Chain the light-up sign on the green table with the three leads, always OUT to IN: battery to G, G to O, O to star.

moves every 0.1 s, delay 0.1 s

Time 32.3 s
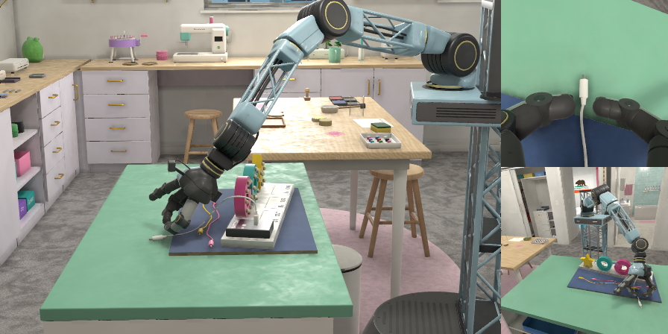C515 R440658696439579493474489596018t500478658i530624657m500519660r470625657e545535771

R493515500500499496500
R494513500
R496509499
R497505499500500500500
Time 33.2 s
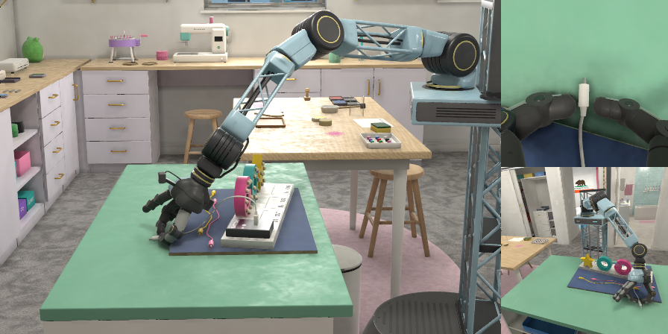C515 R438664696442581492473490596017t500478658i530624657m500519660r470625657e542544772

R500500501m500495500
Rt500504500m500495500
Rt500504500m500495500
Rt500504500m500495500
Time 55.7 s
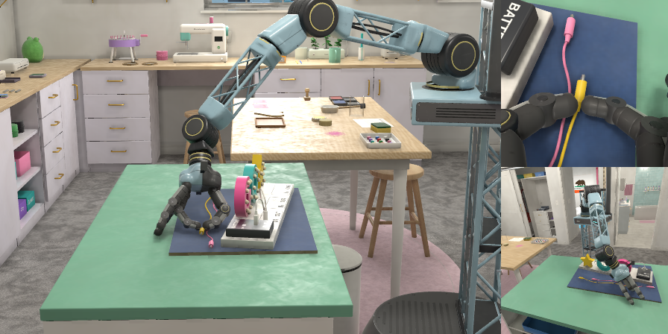C515 R462659703503577436401493488003t500480660i530599675m500506662r470603672e540530784

R499461505501497504500i500499500r500492504
R501453506501495506500i500497501
R502445507502493510500
R505442508503491514500i500497501r500498501e523446505
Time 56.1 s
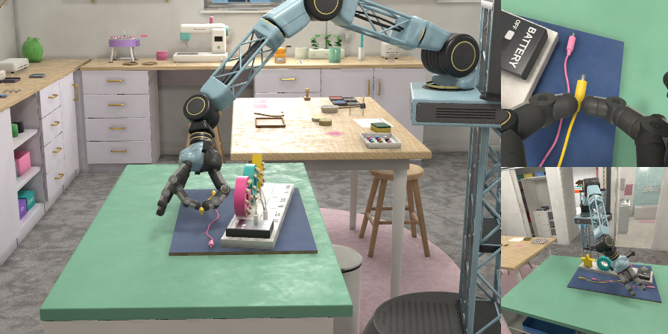C515 R462642705499578437403484482003t500480660i530596676m500506662r470596676e544515787

R510444510505488518500
R517451510507485523500
R524462511509481528500
R530472512512478532500
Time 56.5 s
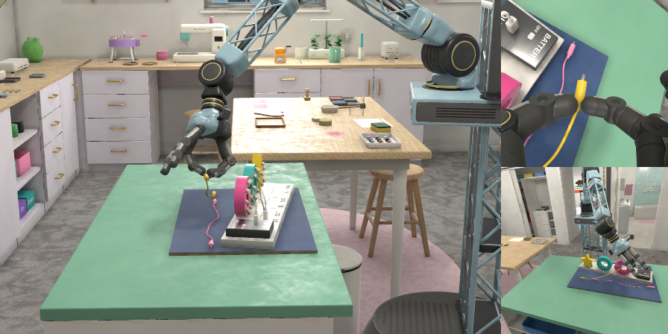C515 R468622709486580442418458462003t500480660i530595676m500506662r470595676e556492791

R534482513514476533500
R536489512517476533500
R537494514519476533500
R539501513521475532500
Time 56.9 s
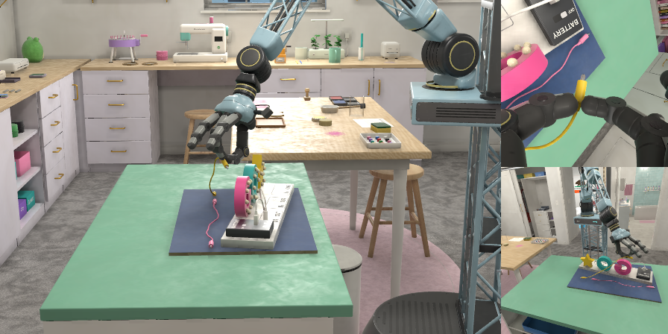C515 R481617715466581452461441430003t500480660i530595676m500506662r470594677e565477802

R541508515524474531500e513486507
R543517515526474529500e517489487
R545524516528475527500e521493468
R543530515528476524500e520499454
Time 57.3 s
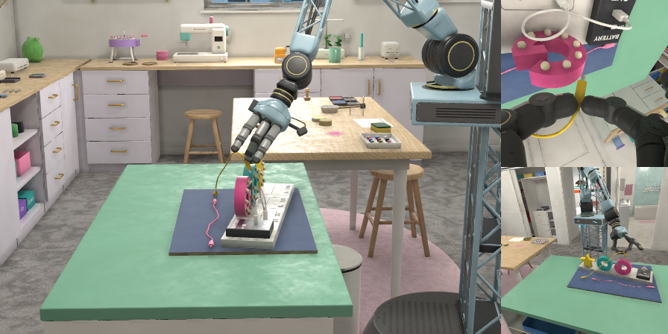C515 R498622721448577463512464408003t500480660i530595676m500506662r470594677e570473800

R538534514527479522500e517507448
R530536512523484520500e512515445
R520535509518489517500e506523449
R510531504511493513500e497527459
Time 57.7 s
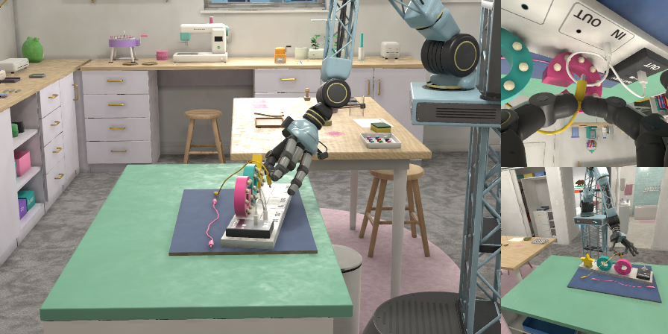C515 R510634726437572471540497408003t500480660i530595676m500506662r470594677e574475786

R500527501505497510500
R495522499500499508500
R494518498498500506500
R496511499
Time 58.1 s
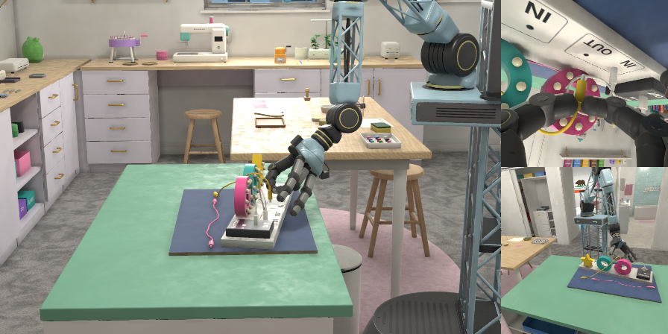C515 R509643726429564472544509410003t500480660i530595676m500506662r470594677e571486774

R498505500
hold
hold
hold
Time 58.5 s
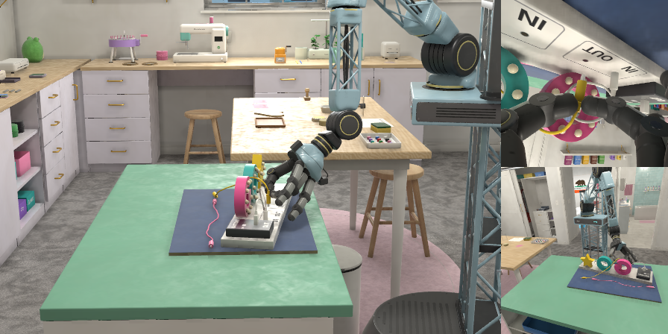C515 R509645726428563471543509410003t500480660i530595676m500506662r470594677e569490772

hold
hold
R499500501
R499500501500500501500
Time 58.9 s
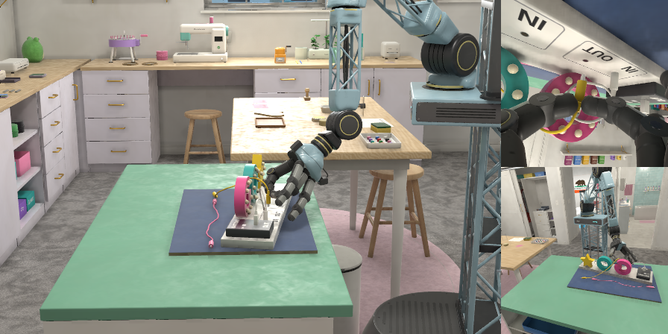C515 R509646726428563471543509410003t500480660i530595676m500506662r470594677e569490772

hold
hold
R500499500
hold
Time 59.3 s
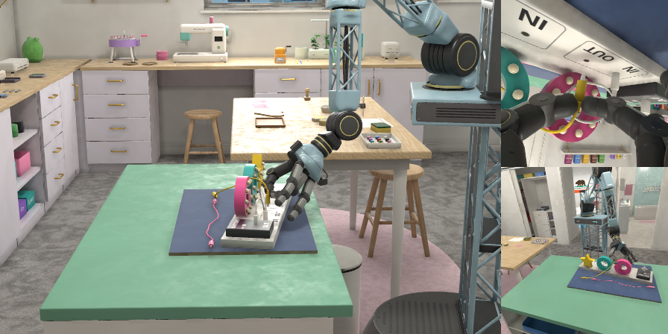C515 R508646726427562471543509410003t500480660i530595676m500506662r470594677e569490772

R500501500
R500505500500501499500
R500508499
R500509499
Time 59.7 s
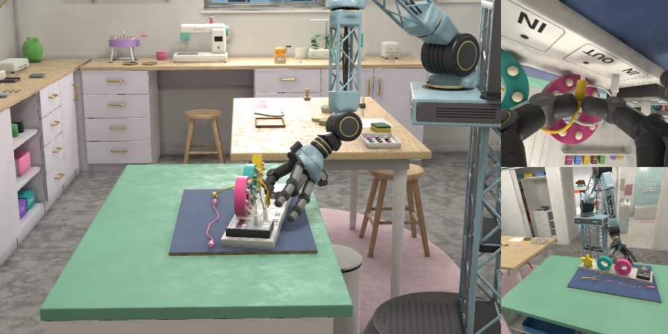C515 R508647726428563472542509410003t500480660i530595676m500506662r470594677e568491771

R500508500500501500500
R500507500
R501506500
R501505500
